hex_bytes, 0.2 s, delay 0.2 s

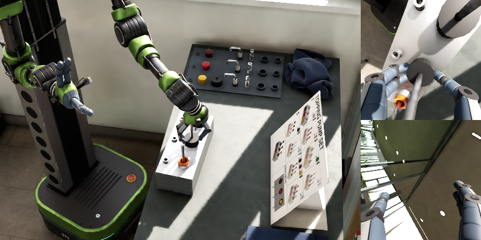R -305 922 1035, 44 -69 -57, -42 -72 56, 126, tips 0 -75 146, 12 74 147, -12 74 147. L 1 1416 1299, -13 99 -1, 98 13 15, 46, tips 0 32 145, 12 -31 146, -12 -31 146. Base. Camera 1551, -2 71 70, 100 3 0

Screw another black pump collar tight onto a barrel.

8008008008008008000008008008008008008008008008007F68028017FB87EBBBC19800800800800800800800800800800800800
